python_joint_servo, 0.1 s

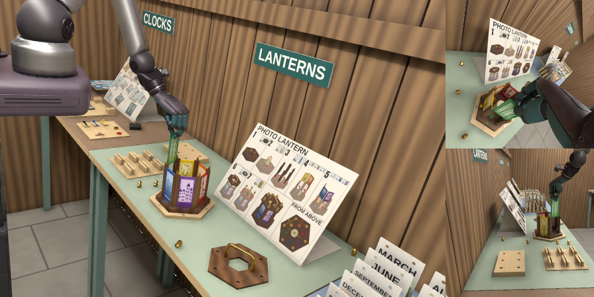R joints -51 50 -27 125 97 -21 -16, 432 50 234, 4 -6 -100, 66 -74 7, 0, tips 15 39 124, 23 52 124, 4 51 125, -10 40 63, -19 35 60. Torso joints 976. Base. Camera -32 -948 646, 51 78 -37, 86 -48 16
arm.servo_j([-0.894, 0.871, -0.472, 2.184, 1.692, -0.361, -0.284])
arm.gripper.move(0.000)
arm.move_thumb(0.015, 0.039, 0.124)
arm.move_index(0.023, 0.052, 0.124)
arm.move_middle(0.004, 0.051, 0.125)
arm.move_ring(-0.010, 0.040, 0.063)
arm.move_little(-0.019, 0.035, 0.060)
torso.move(0.976)
base.move(0.000, 0.000, 0.000)

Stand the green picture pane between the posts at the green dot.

arm.servo_j([-0.910, 0.989, -0.477, 2.149, 1.576, -0.324, -0.102])
arm.move_thumb(0.018, 0.065, 0.111)
arm.move_index(0.020, 0.041, 0.119)
arm.move_middle(0.005, 0.038, 0.118)
arm.move_little(-0.018, 0.035, 0.060)
